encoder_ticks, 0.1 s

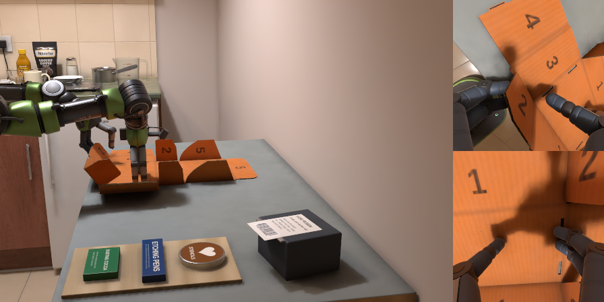R joints -15 6 92 39 -87 106, 488 -38 19, 1 0 -100, 2 -100 0, 73, tips 0 -44 146, 12 45 146, -12 47 147. L joints 0 -35 120 47 -34 112, 383 170 33, 44 -5 -90, 72 -57 39, 44, tips 0 31 129, 12 -30 131, -12 -30 131. Torso joints 658. Base. Camera 523 -1341 444, 15 95 -27, 99 -16 0
1876,2121,3090,2488,1056,3250,73,0,-44,146,12,45,146,-12,47,147,2049,1651,3418,2586,1664,3317,44,0,31,129,12,-30,131,-12,-30,131,658,0,0,2048

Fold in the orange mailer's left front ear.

1883,2117,3080,2493,1063,3235,85,0,-47,146,12,44,146,-12,63,146,2060,1714,3427,2572,1528,3276,45,0,31,129,12,-30,131,-12,-30,131,657,0,0,2048
